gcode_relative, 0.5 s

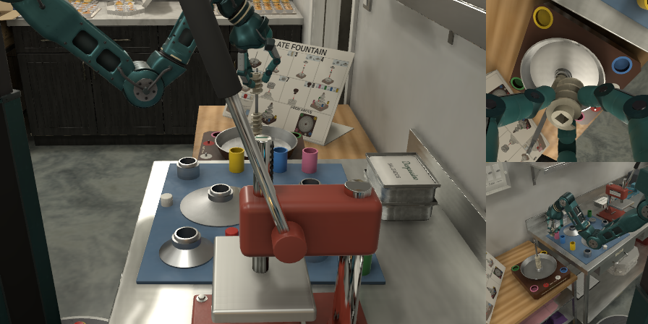R 448 359 1078, 4 23 -97, -94 -33 -12, 26, tips 0 -22 152, 18 10 152, -19 11 152. Base. Camera 916 -831 1458, -35 83 -43, 92 39 0

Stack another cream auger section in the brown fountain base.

G91 G1 X-37.1 Y95.5 Z29.7 A0.1 B0.2 C9.1 S11.0
